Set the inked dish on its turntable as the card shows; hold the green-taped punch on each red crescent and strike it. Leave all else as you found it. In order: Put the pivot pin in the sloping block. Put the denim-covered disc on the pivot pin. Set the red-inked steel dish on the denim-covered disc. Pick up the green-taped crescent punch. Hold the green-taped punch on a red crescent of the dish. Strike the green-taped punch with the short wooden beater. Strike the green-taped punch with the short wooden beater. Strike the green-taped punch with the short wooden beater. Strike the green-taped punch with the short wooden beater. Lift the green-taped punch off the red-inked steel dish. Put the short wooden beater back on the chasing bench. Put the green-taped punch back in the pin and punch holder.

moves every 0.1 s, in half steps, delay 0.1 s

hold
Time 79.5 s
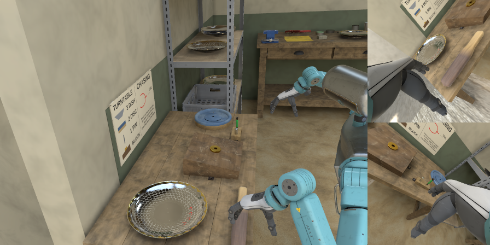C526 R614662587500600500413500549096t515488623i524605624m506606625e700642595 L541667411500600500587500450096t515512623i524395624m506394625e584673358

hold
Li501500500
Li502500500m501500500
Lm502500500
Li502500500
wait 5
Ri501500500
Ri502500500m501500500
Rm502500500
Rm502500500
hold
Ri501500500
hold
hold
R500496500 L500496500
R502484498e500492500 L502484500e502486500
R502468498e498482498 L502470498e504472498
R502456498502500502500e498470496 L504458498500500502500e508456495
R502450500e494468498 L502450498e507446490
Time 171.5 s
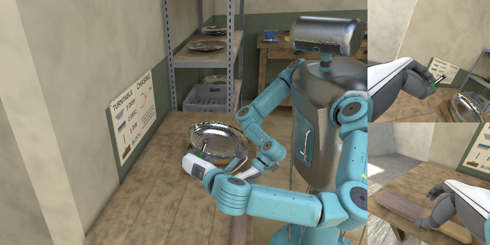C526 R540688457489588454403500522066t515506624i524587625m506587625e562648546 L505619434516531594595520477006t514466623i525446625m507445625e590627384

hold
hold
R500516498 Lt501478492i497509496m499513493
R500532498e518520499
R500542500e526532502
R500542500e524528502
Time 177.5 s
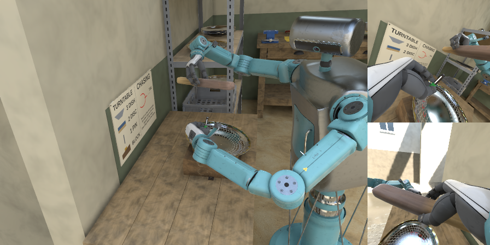C526 R511604559533576444430479431043t514518624i524576626m507576625e570610624 L512639517548530583583517446006t514467623i523445625m504446624e564641418

R492486524500490500500t506537488m499482495 L507524603500510498500e476506587
L507530599500512498500e479504593
L500546586500510500500
L491558570500506500500
R502500500 L487558539
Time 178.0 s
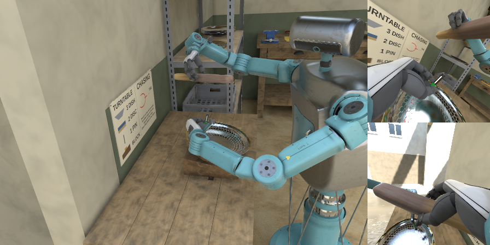C526 R510602563536575445435479427043t516518624i524576626m506576625e567607621 L513649542556529578577517438006t514467623i523445625m504446624e559643441

L487546515
L490526499
hold
L500500500
hold
L500502500500502502500t501478491
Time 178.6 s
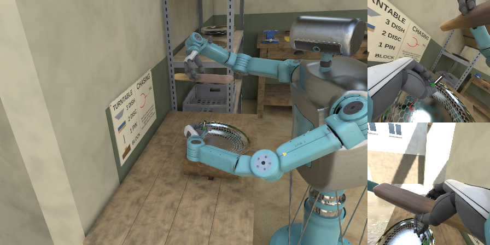C526 R510602563536575445435479427043t516518624i524576626m506576625e567607621 L510657546556529577577516438006t514467623i523445625m504446624e559645452

R500498500502500500500 L498506498504504504500
R500498498504500500500 L496512498508504507500
R502496498504500502500 L494518498511504509500e496490528
R502496498504500502500 L494520498513506511500e493480536
R502498500504500502500 L492518497509504509500e493478538
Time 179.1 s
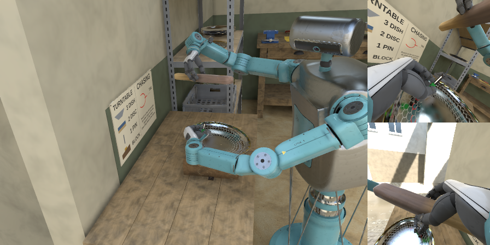C526 R510602563536577447435480427043t516518624i524576626m506576625e567607621 L510659545557528577574523437006t514467623i523445625m504446624e559644456

R500500500504500502500 L494516500504502504500
hold
R500498500
Rt503537488m499483495
hold
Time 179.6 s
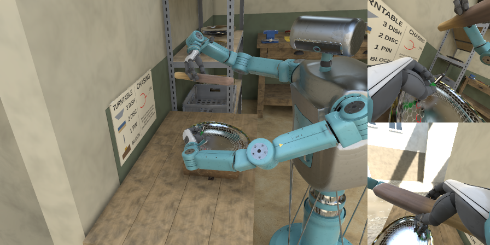C526 R510602563534579449435481426043t516518624i524576626m506576625e567606621 L508661545558526577572529436006t515466623i523445625m505446624e558640462

R496510502502500502500
R478564500515504515500
R456636499530510532500
R430722499549518552500e535568522
R420756498556520562500e535574516
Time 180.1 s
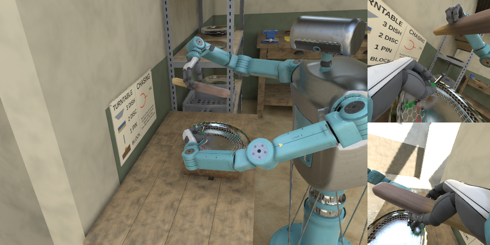C526 R505616563523587457435481426043t515518624i523576626m506576625e568611622 L508661545558526577572529436006t515466623i523445625m505446624e558640462

R472596500522506526500
R534388500478490476500
R548328501464488465500 L502498494500496502500
R532394496476488474500 L507492492500490500500
R519436493481490481500 L509490487502482500500
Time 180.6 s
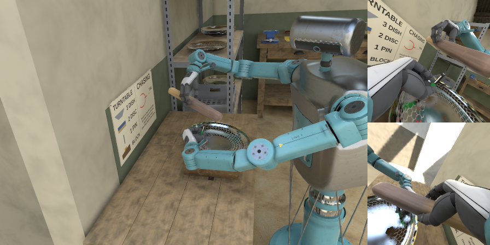C526 R502627563513592464435481427043t515518624i523576626m506576625e570614624 L509661545557527578572529437006t514466623i523445625m505446624e558641461

R519430489481490481500 L515490481506476500500
R523424490479488479500e481474483 L518492477508470503500
R523426490479488479500 L516492477508470503500
R517444493485492483500 L511494481506476500500
R510460495489494489500 L509494487506484500500
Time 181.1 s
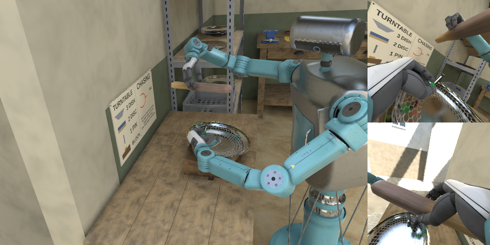C526 R508608561534581451439479424043t515518624i523576626m506576625e565609619 L511659541538524589583532456006t514466623i523445625m504446624e567654441

R506478496 L506498494504492500500
hold
R500498500500500498500
hold
hold
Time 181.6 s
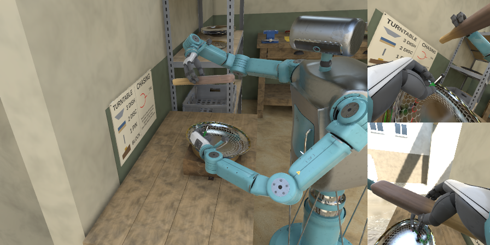C526 R509603560539576448440479423043t515518624i523576626m506576625e564607618 L512658539531521593587534463006t514466623i523445625m504446624e570657437

R500498498502500504500 L494508500500500498500
R500496496506500506500 L490518499500500496500e497500508
R500496496505500508500 L492520499
R500496494506500506500 L496516500
L498508500
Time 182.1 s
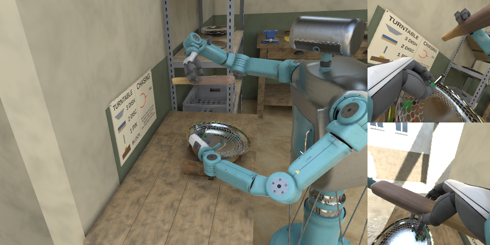C526 R509603559536579451441479422043t515518624i523576626m506576625e564607618 L511661539532520593587532463006t514466623i523445625m504446624e570658439

hold
hold
hold
hold
R480564497513504517500
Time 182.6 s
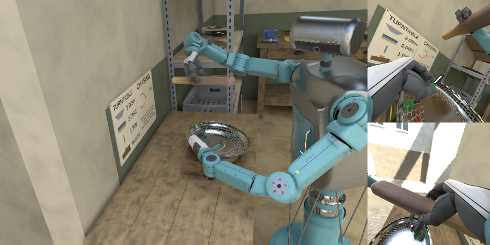C526 R509603559535581452441479422043t515518624i523576626m506576625e564606618 L510662539532520593587532463006t514467623i523445625m505446624e570658440

R456642493528510536500e523548520
R431730489544516555500e536574525
R425756487550518564500e535586514
R474594494518506525500e516532507 Lt500478492i498512495
R534384506478492474500e490462499
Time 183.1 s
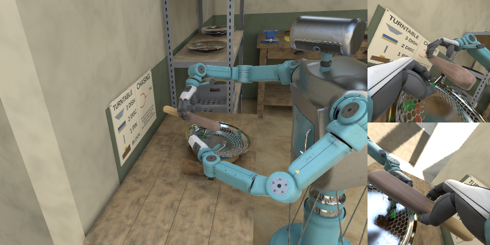C526 R495649557498597478440481422043t515518624i523576626m506576626e569620621 L510662539532520593587532463006t514467623i523445625m505446624e570658440

R547322509468488464500e480440495 L504494496500496500500
R534392502480488475500 L510488495500492500500
R520436495485490479500 L513488491502482500500
R521432493483490479500 L517492485504474500500
R526426494484490477500 L523496484506472500500t501480493i497510496
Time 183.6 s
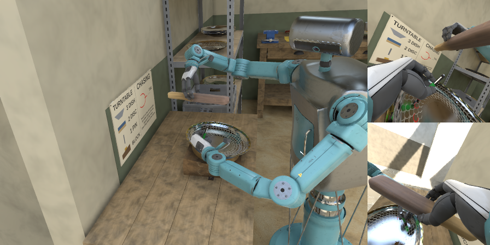C526 R504619557523589460442479421043t515518624i523575626m506576625e566613620 L512660538523520595590532472006t513467623i525446625m504446624e572659436

R525430494483490479500 L521496483506472500500t501485495i497507497m501508495
R516444495487492483500 L517496487504476498500
R512460497491494487500 L513498491502484498500m501508496
R508478499 L506498494502492500500m500508496
hold
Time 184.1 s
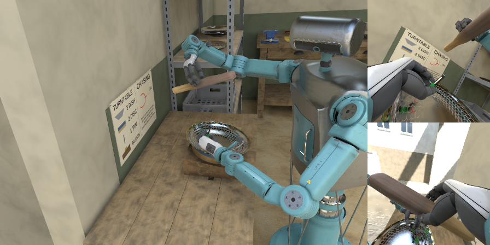C526 R510604555539579452445479419043t515518624i523575626m506576625e562608616 L516659534503516599594532492007t513467623i523446625m506445624e579662428

R500498500
Lt502483495i499508497
Lt502483494
R500492502502502500500 L498496504498506500500t503482494i498509497
R502486506506506502500 L495492510496514498500m499509496
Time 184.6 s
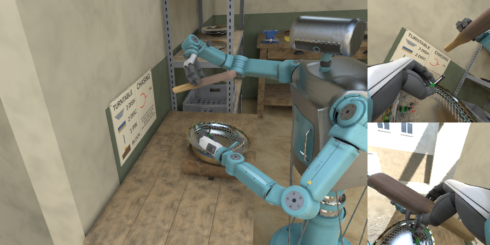C526 R510604555539579452445479419043t515518624i523575626m506576626e562608615 L516659534503516599594532492006t513467623i524446625m506445624e579663428

R501476512512510507500 L489486513496520496500t503481493m499509495
R501472514516514507500 L489484515494526496500
R501468514518514507500 L489482517494530496500
R501470514516514507500e511468511 L489482515494528496500
R501476510512510507500 L491484513496522498500
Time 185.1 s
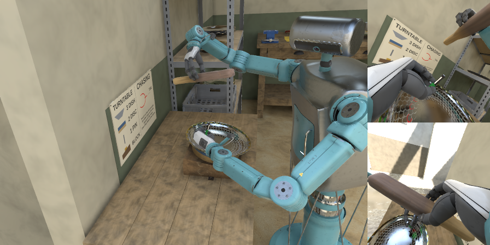C526 R510598559530586459438485423043t515518624i523575626m506576626e563603617 L514656538525519595591528470006t513467623i523445625m505445624e571656430

R502484506508506505500 L493488510496516498500
R500492504504504502500
R500496502
hold
hold
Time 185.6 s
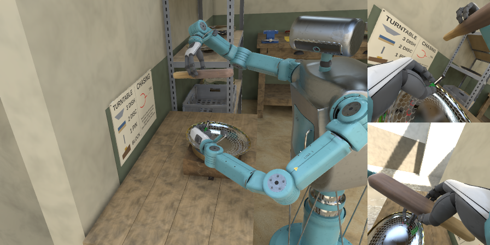C526 R510595560525589462435487425043t515518624i523575626m506576626e565599619 L513654540534521592588526461006t513467623i523445625m505445624e566652433

L496514500502502500500t504482494i498510496m500510495
R502498498 L492526497504502500500e509516521
L490534499506502500500e510518525
R502498498500500498500 L490532497e510518527
L494528500502502500500t504481493m499509495e508514523
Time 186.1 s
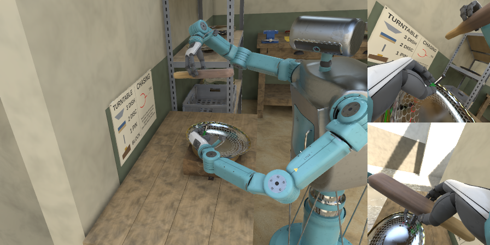C526 R510595560525589462435487425043t515518624i523575626m506576626e565599619 L511659539535518592588528461006t514467624i523445625m506446624e567654437

R500500498 L494518500t504480493e505506514
L496510500i498511495e501502508
Rt503537488i499482496m500483495 Lt503479492m500510495e502502502
R500498500 Lt503477491i497512495
Li497512495
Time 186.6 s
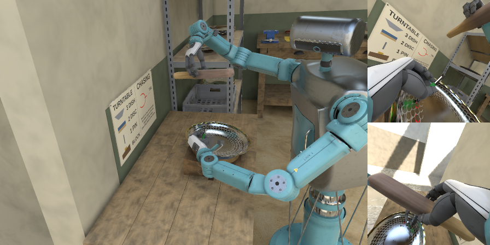C526 R510596560526589462435487425043t514518624i524575626m506576626e565599619 L511662539536518592587528460006t515467624i524445625m506446624e569656440

hold
L498504500
L496504498
hold
hold
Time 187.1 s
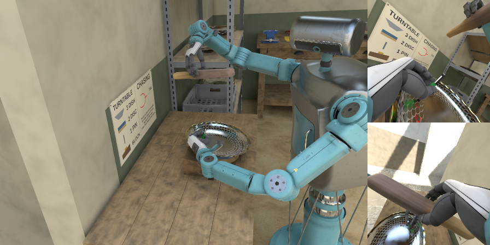C526 R510596560526589462435487425043t514518624i524575626m506576626e565599619 L510662539536518592587528460006t515467623i523445625m507446624e568656441

hold
hold
L500496500
L502492500
L504492500498498506500
L504496502497498512500
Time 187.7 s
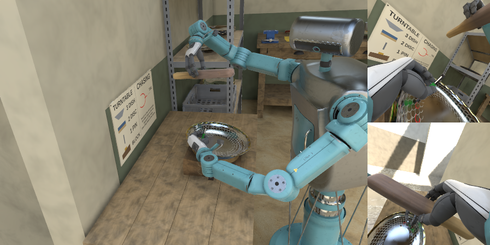C526 R510596560526589462435488425043t514518624i524575626m506576626e565599619 L510661539536518592587528460006t515467623i523445625m507446624e568656440

Rt505537488 L502502502497500508500
L498506500
L498506500
L498506500
hold
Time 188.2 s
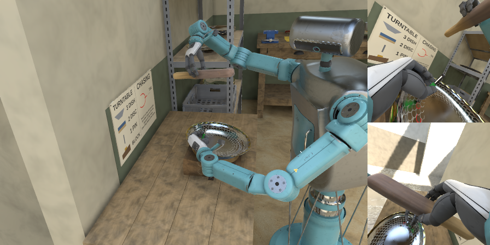C526 R510595560526589462435487425043t514518624i524575626m506576626e565599619 L510662539535521591586532460006t515467623i523445625m507446624e568656440

hold
hold
R469592486518490527500
R438692468536480559500t506537488e509576511
R413776454550470582500e512608505 L498506500
R419766456548470582500e512606495
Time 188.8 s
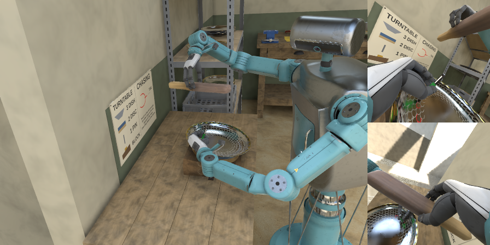C526 R503615557510596475442485420043t515518624i524575626m506576626e565607619 L510662539535521591586532460006t515467623i523445625m507446624e569656441

R483572487512490523500e506530500
R545356521475514460500e497444508 L500502500
R554308528467518450500e494426506 L506494498500496502500
R537386513478508464500e494456498 L510486495502490500500
R522426504484504473500 L513486489504482498500
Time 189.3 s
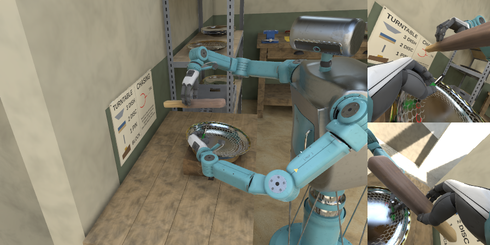C526 R501623556500598481447484417043t517518624i524575626m506576626e566610620 L511661539534521592586532461006t515467623i523445625m507446624e569657440

R524418504482504473500 L517490485506474496500
R530412504480504471500 L523492484506470496500
R526420506482504471500 L521492483506470496500
R520438503486504477500 L517494485506476498500
R514456501491502483500 L511496491504482498500
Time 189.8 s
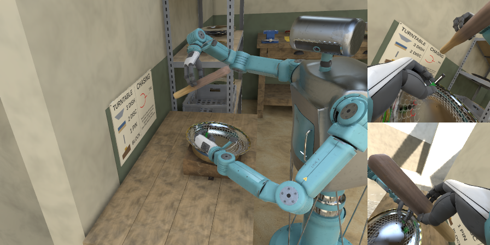C526 R508603556524591465441485421043t516518624i524575626m506576626e563602617 L514659536513516598594531483006t515467623i523445625m507445624e576661430

R508476503495502492500 L506498496
R502490500
hold
Rt502537487 L500500500i498511495m498511494
R500502502
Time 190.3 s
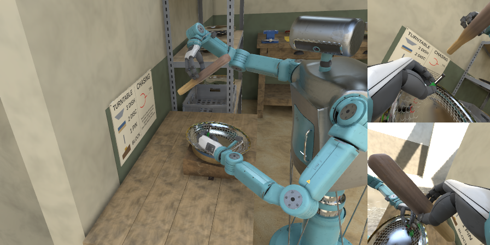C526 R510597556530587461438486423043t516518624i524575626m506576626e563601616 L515658535505514599595530491006t515467623i523445625m507445624e578662427

R493514514504506498500
R484530527510514499500
R477548540516524499500
R472558550520528497500
R470564554520530497500e522506524
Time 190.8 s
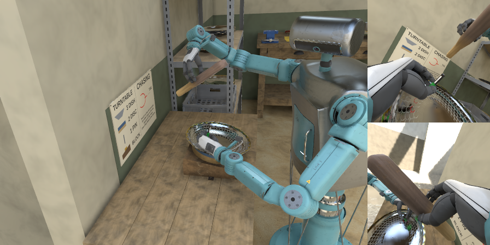C526 R507603561526590464431492428043t515518624i524575626m506576626e565602619 L515658535505514599595530491006t515466623i523445625m505446624e578662427

R468564554520530499500e523508522
R470564554522532500500e521508519
R470564554522532498500e513508513
R468564554522530498500e509508509
R468564554520530497500e510510507
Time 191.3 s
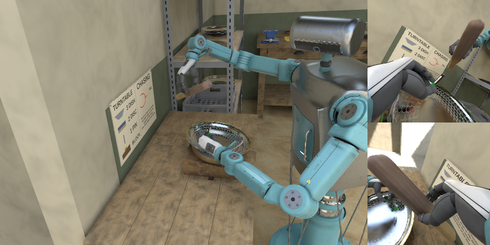C526 R498621576520595476413505450043t515518624i524576626m506576626e570604624 L516658535505514599595530491006t515466623i523445625m505446624e578662427

R470562554520530499500e510510507
R470564554522530500500
R468564552522530500500
R466564552520532497500
R468564552520532497500
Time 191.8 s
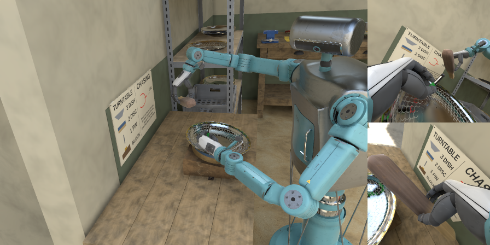C526 R490639591516598490404514477043t515518624i524576626m506576626e571607625 L515658535505514599595530491006t515466623i523445625m505446624e578662428

R468566552522530500500
R468566552522530500500
R468568552522530500500
R471578546520528499500
R475590538516524499500
